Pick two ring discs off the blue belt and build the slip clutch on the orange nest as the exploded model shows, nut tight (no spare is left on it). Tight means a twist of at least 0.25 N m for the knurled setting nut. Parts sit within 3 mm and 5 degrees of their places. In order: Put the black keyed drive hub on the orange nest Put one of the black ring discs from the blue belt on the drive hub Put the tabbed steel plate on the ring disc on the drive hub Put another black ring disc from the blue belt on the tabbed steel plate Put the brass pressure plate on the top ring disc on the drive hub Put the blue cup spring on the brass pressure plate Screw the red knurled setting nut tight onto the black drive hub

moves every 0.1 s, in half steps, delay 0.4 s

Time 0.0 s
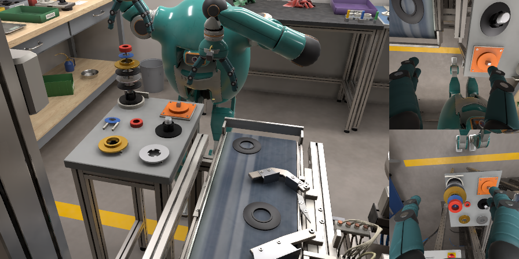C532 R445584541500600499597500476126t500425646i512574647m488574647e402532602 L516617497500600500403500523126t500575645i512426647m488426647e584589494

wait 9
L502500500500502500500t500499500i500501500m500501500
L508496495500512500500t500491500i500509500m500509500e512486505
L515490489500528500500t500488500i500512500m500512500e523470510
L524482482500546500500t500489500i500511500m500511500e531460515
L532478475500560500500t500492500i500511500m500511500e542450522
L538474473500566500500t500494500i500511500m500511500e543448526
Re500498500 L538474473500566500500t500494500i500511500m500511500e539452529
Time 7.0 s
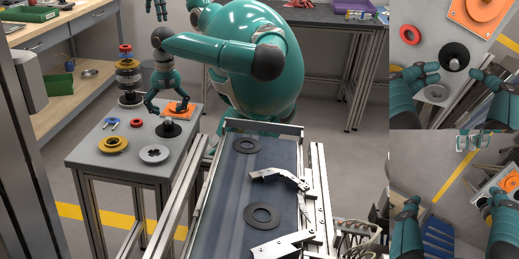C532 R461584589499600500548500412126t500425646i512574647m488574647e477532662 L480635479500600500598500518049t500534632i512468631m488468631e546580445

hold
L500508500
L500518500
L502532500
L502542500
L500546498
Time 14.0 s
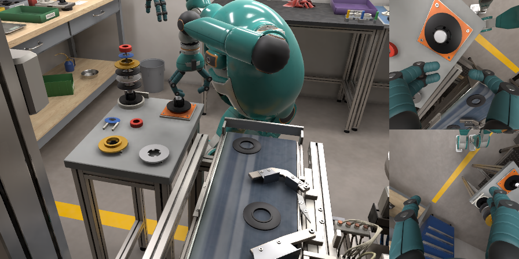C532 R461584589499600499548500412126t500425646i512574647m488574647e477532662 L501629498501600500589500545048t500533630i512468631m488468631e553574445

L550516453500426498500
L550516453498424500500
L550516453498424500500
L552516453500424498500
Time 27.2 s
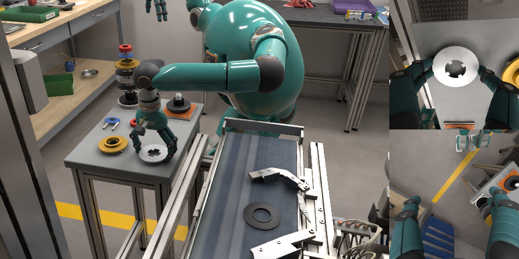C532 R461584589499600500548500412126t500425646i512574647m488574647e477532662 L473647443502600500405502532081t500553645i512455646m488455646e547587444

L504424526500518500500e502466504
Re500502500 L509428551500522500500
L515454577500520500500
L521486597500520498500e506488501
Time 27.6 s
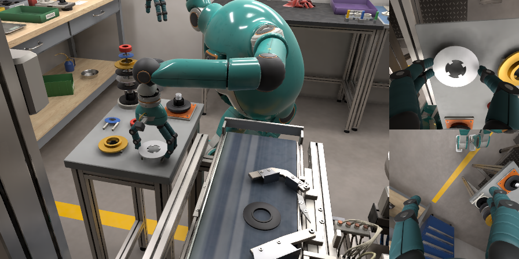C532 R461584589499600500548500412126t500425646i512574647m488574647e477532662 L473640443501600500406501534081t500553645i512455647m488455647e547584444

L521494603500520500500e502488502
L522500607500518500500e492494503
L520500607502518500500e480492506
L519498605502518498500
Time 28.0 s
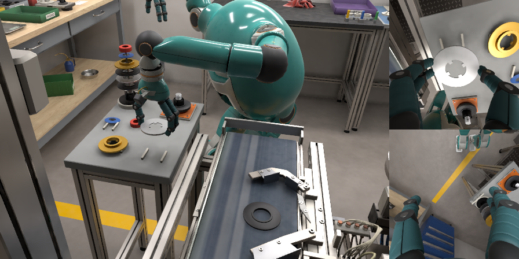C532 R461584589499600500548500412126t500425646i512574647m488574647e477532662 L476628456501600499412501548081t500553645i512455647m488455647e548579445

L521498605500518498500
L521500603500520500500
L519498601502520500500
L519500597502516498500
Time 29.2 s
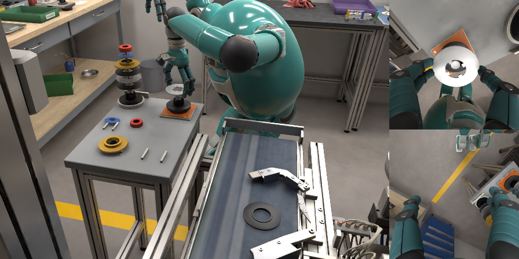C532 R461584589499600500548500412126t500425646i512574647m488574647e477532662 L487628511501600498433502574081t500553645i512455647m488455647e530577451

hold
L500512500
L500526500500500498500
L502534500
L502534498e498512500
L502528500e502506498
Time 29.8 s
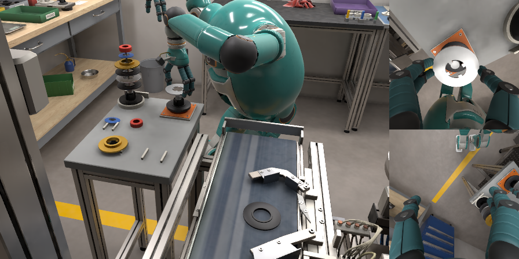C532 R461584589499600500548500412126t500425646i512574647m488574647e477532662 L487628511501600498434502575081t500553645i512455647m488455647e530577451

L500520500
hold
hold
hold
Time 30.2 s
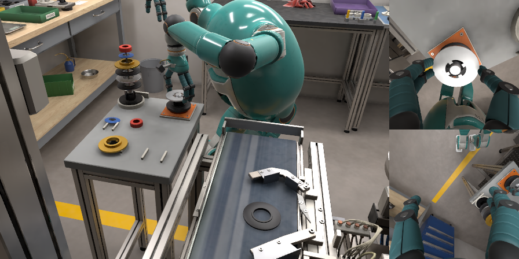C532 R461584589499600500548500412126t500425646i512574647m488574647e477532662 L487636510502600498434503575081t500553645i512455647m488455647e529580451

L500508500
L500516500
L500518500
L500516500
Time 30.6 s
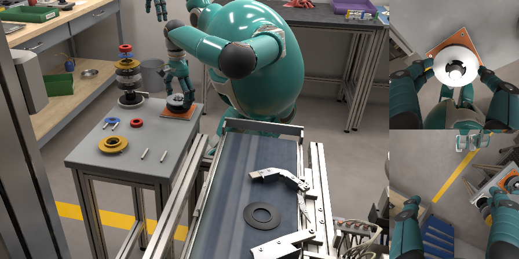C532 R461584589499600499548500412126t500425646i512574647m488574647e477532662 L487638510502600498434503575081t500553645i512455647m488455647e529581451

L500510500
hold
hold
L500502500t500493500i500505500m500505500
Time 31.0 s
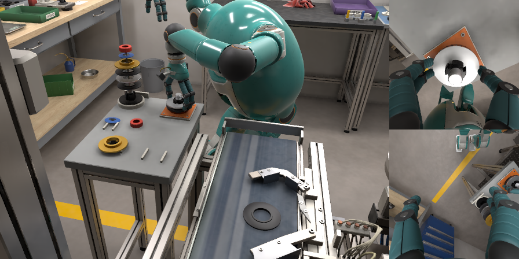C532 R461584589499600500548500412126t500425646i512574647m488574647e477532662 L487641510502600498434503575081t500553645i512455647m488455647e529583451

Lt500499500i500500501m500500501
Lt500501500i500499500m500499500
Lt500503500i500498500m500498500
Lt500504500i500497500m500497500
Lt500507500i500491500m500491500
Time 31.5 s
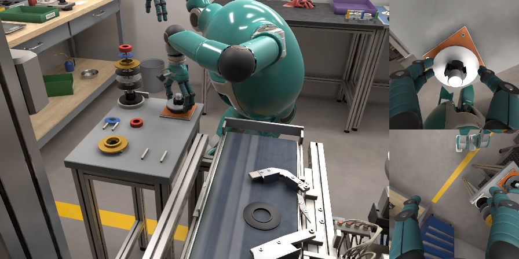C532 R461584589499600500548500412126t500425646i512574647m488574647e477532662 L487642510502600498434503575082t500554645i512454647m488454647e529583451

Lt500503500
Lt500499500
hold
hold
hold
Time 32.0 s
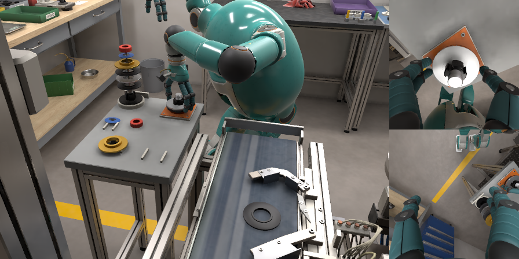C532 R461584589499600500548500412126t500425646i512574647m488574647e477532662 L487642510502600498434503575097t500560645i512446647m488446647e529583451

hold
L500484500t500488501i500508500m500508500
L502466498t500485497i500511500m500511500
L507442485t500489497i500511498m500511498
L515430467500498500500t500506500i500512491m500511492
L529452437500492500500i500512486m500512486
L539484414500488500500t500494497i500503498m500504498
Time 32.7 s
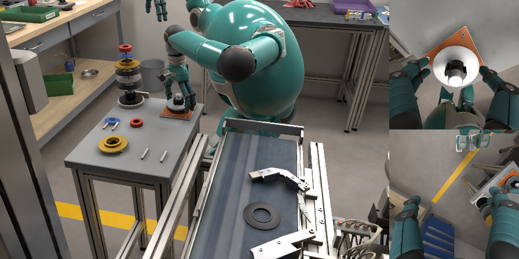C532 R461584589499600500548500412126t500425646i512574647m488574647e477532662 L487639510502600498434503575087t500552646i512448647m488448647e529581451

L544502406500488500500t500483494i500497507m500498507e610492478
L544506404500490500500t500493499i500503494m500504494e613492486
L544510404500488500500t500496495i500504493m500503493e606492497
L544512406500488500500t500497493
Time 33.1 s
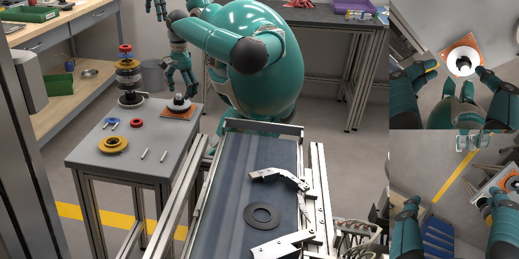C532 R461584589499600499548500412126t500425646i512574647m488574647e477532662 L492628500501600498431502572071t500552645i512465636m488464637e545577446

L544512406500488500500i500501495m500501495
L544512404500488500500i500502496
L544512404500488500500t500499497
L544512404500488500500t500498497
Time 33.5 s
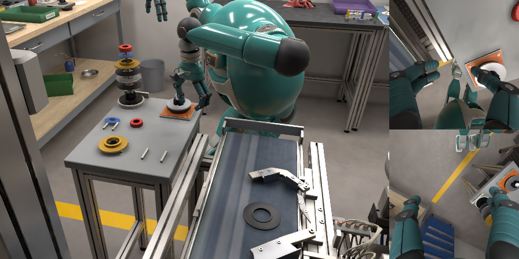C532 R461584589499600499548500412126t500425646i512574647m488574647e477532662 L501630479501600499424502565056t500539640i512466634m488466635e569575445

L544512404498488500500t500497498m500501500
L544512404498488500500t500498502i500503499m500503499
L544512406500488500500t500501501i500500501m500499500
L544512406500488502500t500500498i500499500m500499500
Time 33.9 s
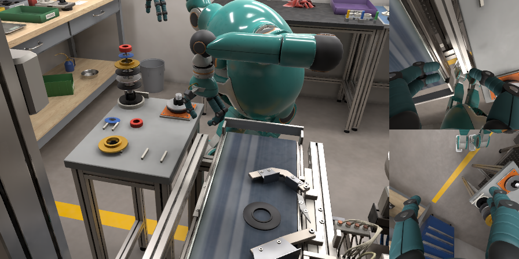C532 R461584589499600499548500412126t500425646i512574647m488574647e477532662 L511633458501600500419501558050t500535633i512468630m488468631e586573448

L544512404498488502500
L544512404498488500500i500499500
L544512404500488500500
L542512404500488500500
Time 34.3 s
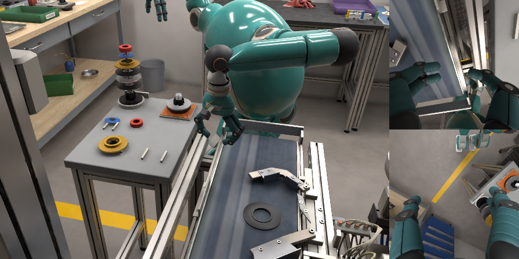C532 R461584589499600499548500412126t500425646i512574647m488574647e477532662 L521635437501600500414501551048t500534632i512469631m488469630e593571452

L542512404498488500500
L544512406498488500500
L544512406498490500500
L539512414498490500500
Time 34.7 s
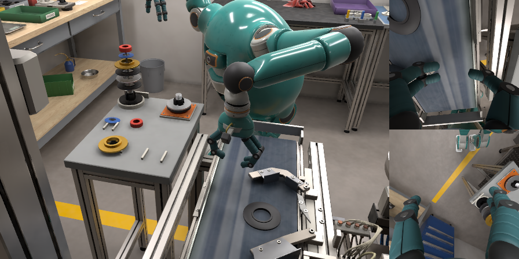C532 R461584589499600499548500412126t500425646i512574647m488574647e477532662 L530638415500600501410500543048t500533630i512468631m488468630e594571452

L528508435500492500500
L518504458500494500500
L508502479
hold
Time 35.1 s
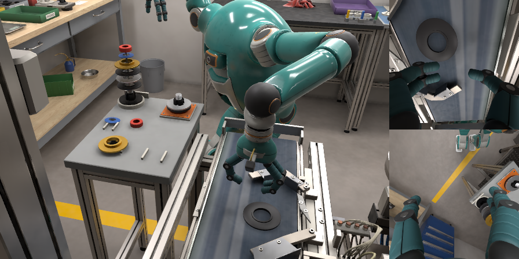C532 R461584589499600499548500412126t500425646i512574647m488574647e477532662 L540640394500600501406500535048t500533630i512468631m488468630e588575449

hold
hold
hold
hold
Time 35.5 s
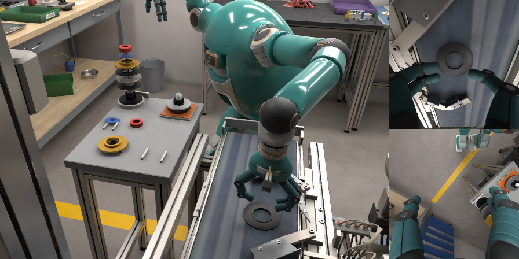C532 R461584589499600499548500412126t500425646i512574647m488574647e477532662 L543641386500600501405499531048t500533630i512468631m488468630e585577447

hold
L500508500
L500520500498500500500
L500534500
L500540498
L500536498
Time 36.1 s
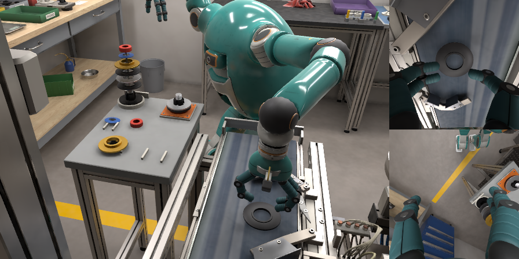C532 R461584589499600500548500412126t500425646i512574647m488574647e477532662 L543642386500600501405500531048t500533630i512468631m488468630e586577447

L500524500
L498512500
hold
hold
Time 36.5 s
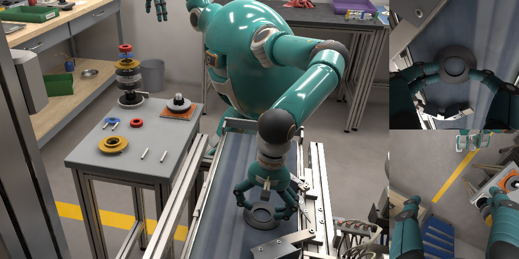C532 R461584589499600500548500412126t500425646i512574647m488574647e477532662 L543650386500600500405500531048t500533630i512468631m488468630e585579447

hold
Lt500496500i500505500m500505500
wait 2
Li500504501m500505501
L502498500i500504501
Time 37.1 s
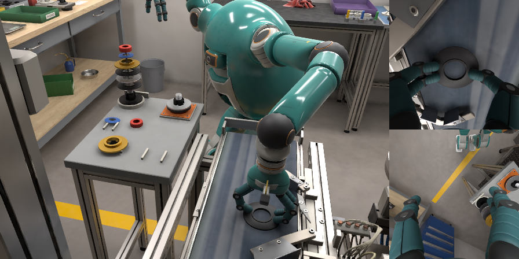C532 R461584589499600499548500412126t500425646i512574647m488574647e477532662 L543650386500600499405500531048t500533630i512468630m488468630e585579446

L502490500i500504500m500500501
L500470500i500505500m500499500
L498444500t500496499i500502499m500503499
L495424509t500493497i500505498m500505498
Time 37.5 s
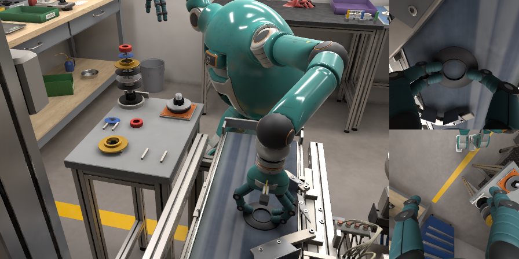C532 R461584589499600499548500412126t500425646i512574647m488574647e477532662 L543650386500600500405500531040t500530630i512473630m488473630e585579447

L488414525t500494498i500504498
L478430548t500493497
L467464575500500498500i500505497m500506498
L460488592t500492497i500506497
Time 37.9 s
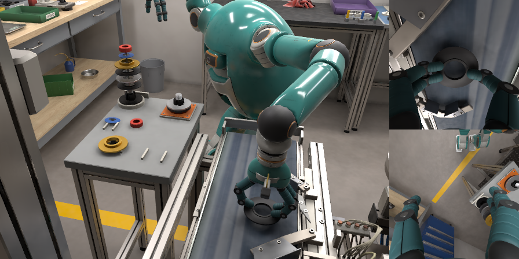C532 R461584589499600500548500412126t500425646i512574647m488574647e477532662 L543642386500600500405500531040t500531630i512474631m488473631e586576447

L457498598
L455500598t500491496i500507497m500507497
L455502598
L456502596
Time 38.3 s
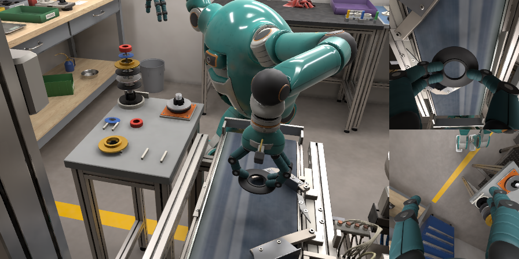C532 R461584589499600500548500412126t500425646i512574647m488574647e477532662 L537630399500600499405501531040t500530630i512474631m488473631e592571451

L456502596
L456500596
L457500598
L457500598
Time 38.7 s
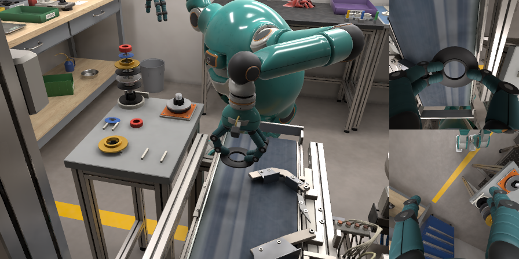C532 R461584589499600500548500412126t500425646i512574647m488574647e477532662 L527630421501600499405501531040t500530630i512474631m488473631e595569453

L456500596
L454500594
L454502596e442520477
L456502596
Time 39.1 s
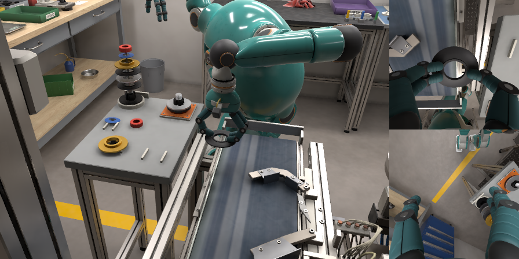C532 R461584589499600500548500412126t500425646i512574647m488574647e477532662 L518630442501600499405501531040t500530630i512474631m488473631e591570451

L456498596
L457500598
L456500596
L456502596
